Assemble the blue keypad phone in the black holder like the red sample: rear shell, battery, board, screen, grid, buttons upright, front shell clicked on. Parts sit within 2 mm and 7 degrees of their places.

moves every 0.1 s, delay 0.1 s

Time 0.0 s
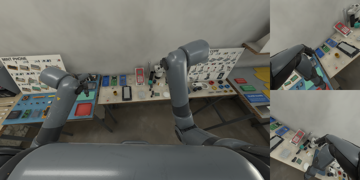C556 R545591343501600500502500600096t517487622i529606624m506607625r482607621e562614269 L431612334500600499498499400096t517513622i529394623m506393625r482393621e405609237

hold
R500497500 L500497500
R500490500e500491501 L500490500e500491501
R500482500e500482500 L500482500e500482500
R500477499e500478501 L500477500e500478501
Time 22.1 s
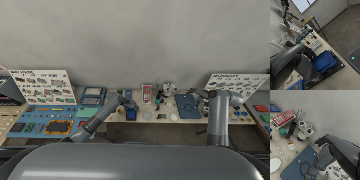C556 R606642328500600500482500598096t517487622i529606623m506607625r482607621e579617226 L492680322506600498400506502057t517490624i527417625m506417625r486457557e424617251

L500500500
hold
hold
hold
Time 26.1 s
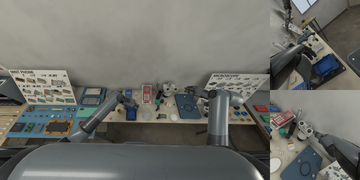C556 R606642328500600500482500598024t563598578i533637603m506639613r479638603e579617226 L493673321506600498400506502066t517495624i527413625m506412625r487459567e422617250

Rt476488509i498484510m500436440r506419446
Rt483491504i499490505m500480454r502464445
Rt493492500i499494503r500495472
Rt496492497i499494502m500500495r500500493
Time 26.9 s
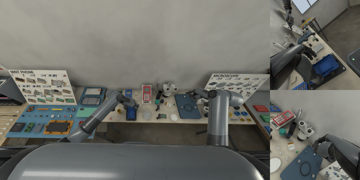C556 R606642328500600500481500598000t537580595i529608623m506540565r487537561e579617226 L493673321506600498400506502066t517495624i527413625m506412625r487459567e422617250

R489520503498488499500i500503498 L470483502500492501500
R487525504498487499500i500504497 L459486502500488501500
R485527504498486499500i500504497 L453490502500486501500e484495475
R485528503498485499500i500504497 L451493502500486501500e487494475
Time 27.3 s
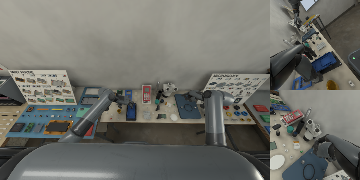C556 R601652329501600497465504594000t536577594i529606623m506540565r487538560e581616228 L480664322505600499401505489066t517495624i527412625m506412625r487459567e415615244

R486528503498484499500i500504497 L451495503500486501500
R486529504498484499500 L451495503500486501500
R485529504498485498500 L451495503500486501500
R487526503499487498500 L451495503499485501500
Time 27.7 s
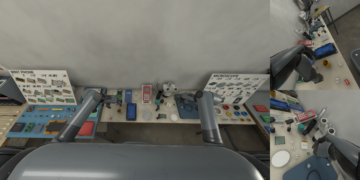C556 R595664331504600494444507582000t536577594i529606623m506540565r487538560e583616231 L459662324504600501405504468066t517495624i527412625m506412625r487459567e409612234

R489523502499489499500 L450495503499485501500e493494485
R493518501499493499500 L451494502500486501500e495495486
R497513501 L451494502500486501500
R499507500 L451494503500486501500
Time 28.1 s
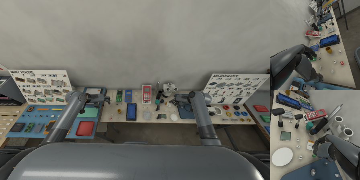C556 R591674332507599492432510572000t536577594i529606623m506540565r487538560e584616235 L440659325503600501413503450066t517495624i527412625m506412625r487459567e406609227

L451495503499486502500
L451495503499485502500
L452495503500486501500
L458495503500488501500
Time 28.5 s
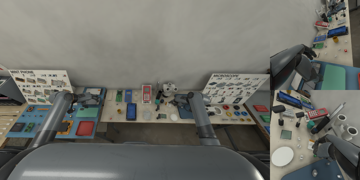C556 R590677332507599492431511572000t536577594i529606623m506540565r487538560e584616236 L415657326501600500428501430066t517495624i527412625m506412625r487459567e403606224

L465495502499490501500
L475496501500492501500e500500501
L484498501500495500500
L493499500
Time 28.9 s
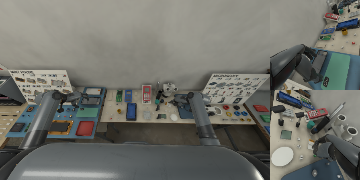C556 R590676332507599492431511572000t536577594i529606623m506540565r487538560e584616236 L399655327500600500440500420066t517495624i527412625m506412625r487459567e402605223

L498500500500499501500
L500500500
hold
hold
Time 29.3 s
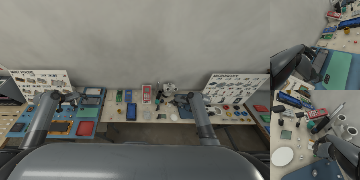C556 R590677332507599492431511572000t536577594i529606623m506540565r487538560e584616236 L397655327500600500442500418066t517495624i527412625m506412625r487459567e402605223

R500502499
R500504498
R499505496
R499504496
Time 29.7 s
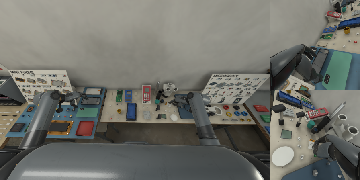C556 R590677331507599492431511572000t536577594i529606623m506540565r487538560e584616235 L397654327500600500442500418066t517495624i527412625m506412625r487459567e402605223

R500504497
R500505498
R500506499
R500505500
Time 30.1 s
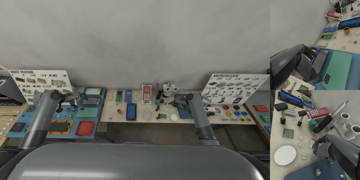C556 R590679330507599492431511572000t536577594i529606623m506540565r487538560e583616234 L397654327500600500442500418066t517495624i527412625m506412625r487459567e401605223

R500505500
R500506500
R499506500
R500500500i500504497
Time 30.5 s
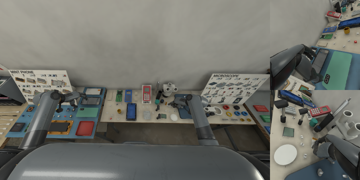C556 R590682330507599492431511572000t536577594i529607623m506540565r487538560e583616235 L397654327500600500442500418066t517495624i527412625m506412625r487459567e401605223

Ri500504497
Ri501504496
R500500500i501505496
Ri500503495
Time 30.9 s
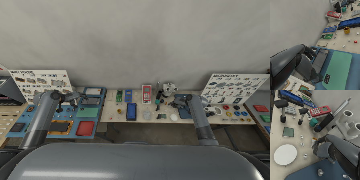C556 R590682330507599493431510572000t536577594i529607623m506540565r487538560e583616235 L397654327500600500442500418066t517495624i527412625m506412625r487459567e401605223

Ri500502498
Ri500500501
R502500496i500497502
R504501490i500498502
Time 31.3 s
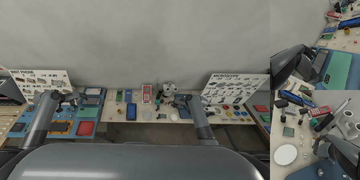C556 R590682330507599492431511572000t536577594i530611619m506540565r487538560e583616235 L397654327500600500442500418066t517495624i527412625m506412625r487459567e401605223

R505501487i500499501
R505501487i500501500
R504501491
hold
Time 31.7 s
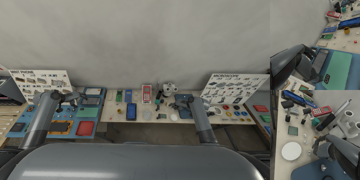C556 R592682325507599493431511572000t536577594i530610621m506540565r487538560e584616230 L397654327500600500442500418066t517495624i527412625m506412625r487459567e401605224

hold
R500492500
R500484499
R500488499
